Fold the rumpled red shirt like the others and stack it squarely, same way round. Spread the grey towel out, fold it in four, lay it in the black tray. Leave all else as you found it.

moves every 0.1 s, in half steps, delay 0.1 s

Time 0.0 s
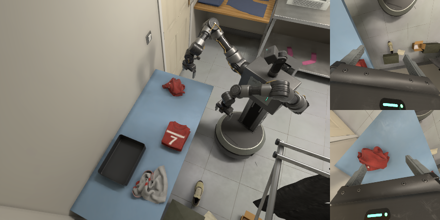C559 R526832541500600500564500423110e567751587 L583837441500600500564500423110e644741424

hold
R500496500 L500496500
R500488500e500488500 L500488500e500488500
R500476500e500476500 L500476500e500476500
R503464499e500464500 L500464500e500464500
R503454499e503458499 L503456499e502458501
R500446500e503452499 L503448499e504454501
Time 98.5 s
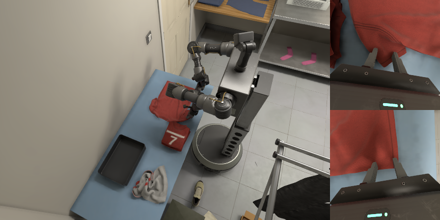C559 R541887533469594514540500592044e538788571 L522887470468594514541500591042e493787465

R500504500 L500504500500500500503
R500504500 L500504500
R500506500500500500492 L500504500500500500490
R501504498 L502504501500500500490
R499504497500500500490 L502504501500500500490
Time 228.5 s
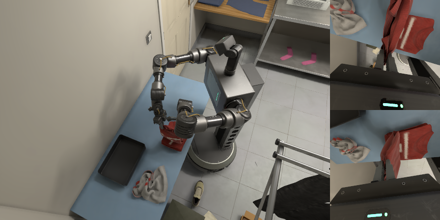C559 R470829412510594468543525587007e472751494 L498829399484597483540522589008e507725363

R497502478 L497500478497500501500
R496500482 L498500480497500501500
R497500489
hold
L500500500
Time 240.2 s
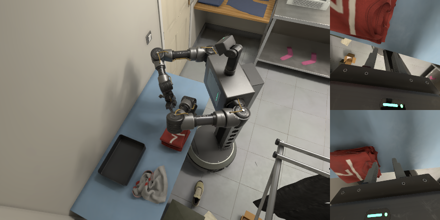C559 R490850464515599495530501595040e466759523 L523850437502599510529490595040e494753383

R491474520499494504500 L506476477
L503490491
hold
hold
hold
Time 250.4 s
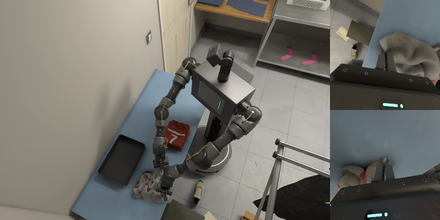C559 R464889355496598480597509524006e471793422 L466889307479594473404486525004e531791342

hold
hold
R498506499
R498498499e503494499 L500500500e500496500
R498484499e504480499 L500484500e500480500
R500464500e503464499 L501464498e500462500
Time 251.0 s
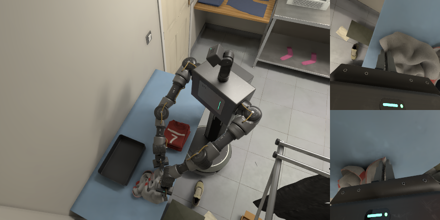C559 R463889355496598480597509524006e471792422 L466889307479594473404486525004e531791342

R502448501e498450499 L503446499e502448494
R503440503e494446500 L504440501e503442491
R501444503e496450501 L502444501e502446494
R500452500e500452500 L500452500e500452500
R498456499e503454499 L498456499e499454502
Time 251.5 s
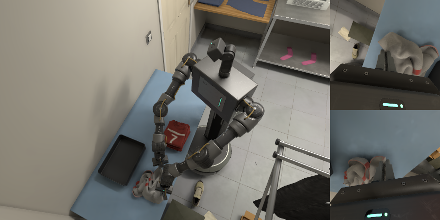C559 R464877355496598480597509524006e470781423 L466876307479594473404486525004e531779341

R498456499e503454499 L500456500e499456502
R499458502e505458497 L500458500e498460506
R501470503e509468497 L502470501e496472511
hold
hold
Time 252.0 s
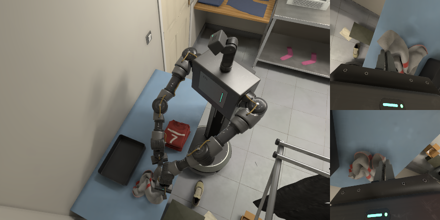C559 R463866355496598480597509524006e471770422 L466866307479594474404486525004e531769342

hold
R499498497 L498498499
hold
hold
hold
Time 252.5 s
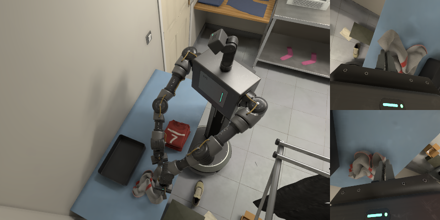C559 R463866354496598480597509524006e471769422 L466866307480594474404486525004e531768343

hold
hold
R500498500 L500498500
R497490501501498503500 L503490499502498501500
R497478501501498504500 L504480499503494503500
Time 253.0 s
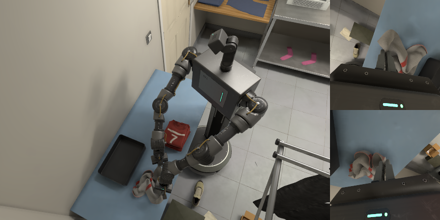C559 R463866354496598480597509524006e471769422 L466866307480594474404486525004e531768342

R497470501501496504500 L505470497503490503500
R496464501500496506500 L504464499505490504500
R493460502499496508500 L506458500504488506500
R492456504501496509500 L506454500506486506500
R491450501501494509500 L506450500506484506500
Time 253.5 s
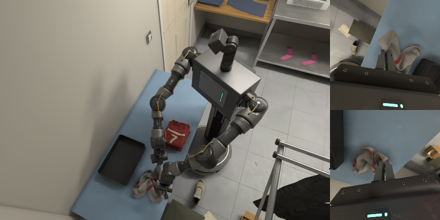C559 R462859355491598480595514527006e467764424 L467859307478594475403482517004e535761334

R491446503501494511500 L506446500506484506500
R491442503501494511500 L508444501508482507500
R491438503501494511500 L506438502508480507500
R487434502500492513500e485448501 L507434504510478509500
R486430504499492515500 L507432504510478509500
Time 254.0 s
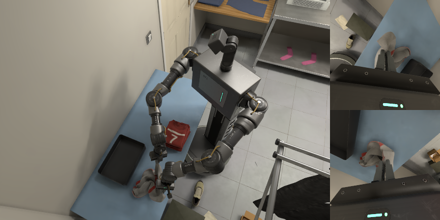C559 R460845355484597480592522532006e462755425 L469845307476594477403476501004e541752326

R485428506499492515500 L508430503510478509500
R486426504500492513500 L507428504510478509500e520458477
R484424505501492515500 L504424506510476509500e519454481
R482422504501492515500 L504422508510476509500
R482418504499494515500 L504420508506480513500
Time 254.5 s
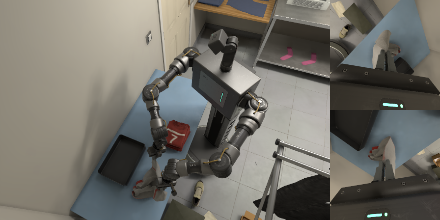C559 R456827356473594478586533538006e459741426 L470827308472594479407468481004e547742319

R480418504497494514500e494430511 L504418506501484515500
R480418504496494513500e496424511 L501416509499486516500
R477416505496494513500e497426514 L500416513499486516500
R477416507496494513500e499432515 L499416516499488516500
R473416506497494514500e504426518 L496416518497488516500
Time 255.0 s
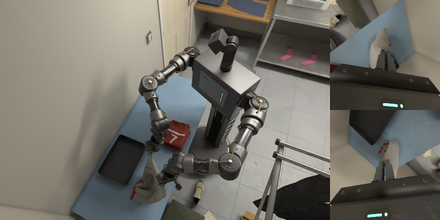C559 R451806357463589474579545542006e457724429 L471806310464590476416457467004e554731314

R473416506497494514500e506428519 L494416517497488516500
R473416506495494515500e503434524 L492414518499488516500
R474418508495494515500 L494416519499490516500
R474420508496494513500 L491418520497490516500e506448508
R476420509496494513500 L491420520497488516500e504438514
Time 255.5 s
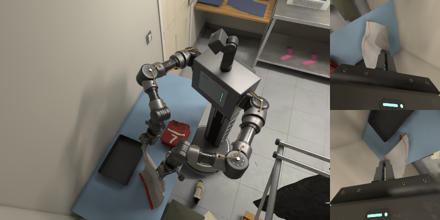C559 R444785359454583469570556544006e458707434 L470785314454584471426446460004e558721313

R477424513496494513500 L489422520497490516500e503436518
R477424513494496513500e506442534 L489424520495492515500e501434522
R479426512492496510500e510440535 L489426520492494512500e498438525
R479428514492496510500e505450537 L491428520492494510500e495442528
R480432515492496510500e498462537 L489432520492494510500e496440532
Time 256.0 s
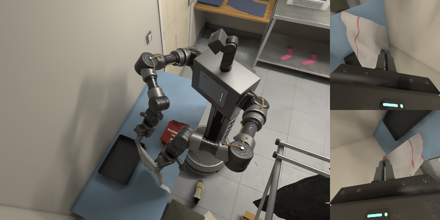C559 R438765361447576462562565544006e458694442 L467765319446576464437435457004e558705318

R478434516492498510500e496468537 L487434519492494510500e496444532
R478438516492498510500e499470535 L487438521492496510500e494454530
R480442515493498508500 L487442519492496510500e496456530
R483446513495496509500 L487446519492496510500e497454535
R485448514495496509500 L488448517495496509500e496460532
